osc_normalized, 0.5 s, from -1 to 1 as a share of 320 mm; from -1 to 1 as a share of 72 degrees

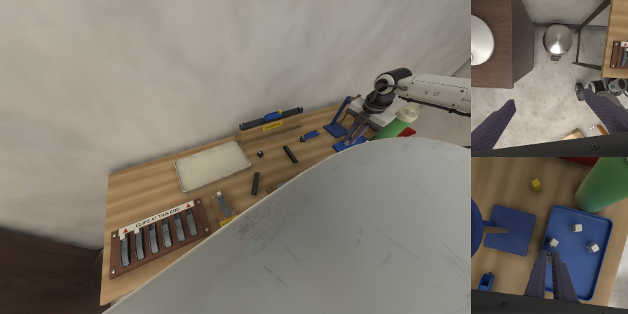R 236 -706 834, -2 -16 -99, -100 8 0, 11. L 323 493 1125, 0 0 -100, 0 -100 0, 128. Base. Head -35 52. Camera 132 -43 1311, 50 -35 -79, -57 -82 0

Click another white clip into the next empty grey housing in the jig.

[0.010, 0.040, 0.156, -0.001, -0.001, 0.023, 1.00, 0.000, 0.000, 0.000, 0.000, 0.000, 0.000, -1.00, 0.000, 0.000, 0.000, 0.000, 0.000]
